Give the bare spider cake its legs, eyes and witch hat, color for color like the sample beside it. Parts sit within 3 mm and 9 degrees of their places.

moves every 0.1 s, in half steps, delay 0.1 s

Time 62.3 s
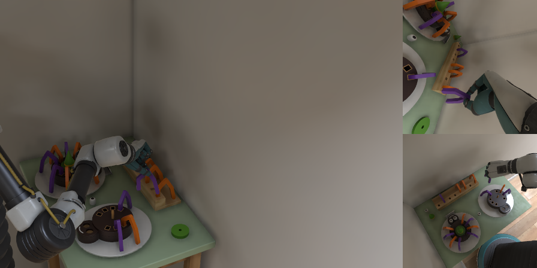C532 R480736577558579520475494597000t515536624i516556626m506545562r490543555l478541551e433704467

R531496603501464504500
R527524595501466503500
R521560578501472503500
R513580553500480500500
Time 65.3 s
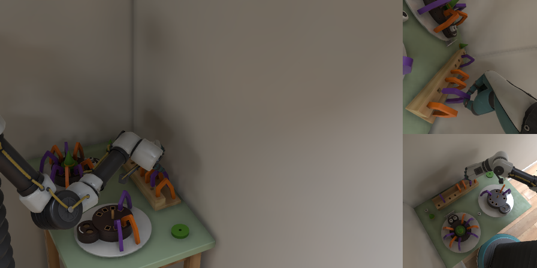C532 R487755603548579538448491585000t515536624i516556626m506545562r490543555l478541551e429718503

R496516501
R496518499
R496516499
R498510499
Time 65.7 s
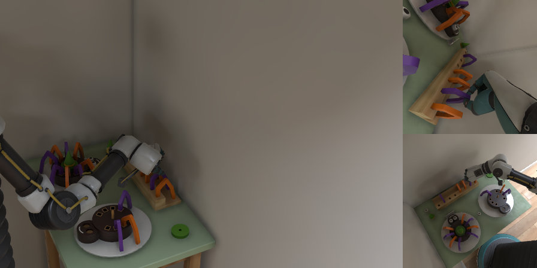C532 R487758603549579538449491585000t515536624i516556626m506545563r490543555l478541551e428718503

R497504501
hold
hold
hold
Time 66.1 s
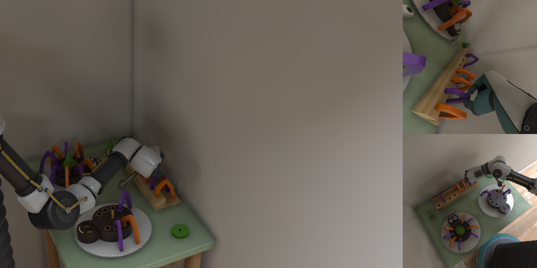C532 R487760603549579538449491585000t515536624i516556626m506545562r490543555l478541551e427719504

hold
R498494499t501505498i501495498
Rt499500500i500499500
Rt500498500i500502500
R498494499t500496500i499504500
R498482499t500490500i499512499m500500502r500499502l500499501
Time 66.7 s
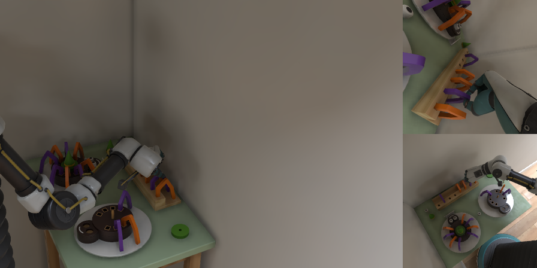C532 R487760603549579538448491585002t514534624i516557626m506545563r490543555l478541551e427719504

R499470496497500503500m500499507r500496504l501497503
R511462483490502511500t500495500i499507500m500499505r500499505l501498505
R522460470482504519500m500498505r500499503
R527470465482506521500m500498504r500500506l500500502
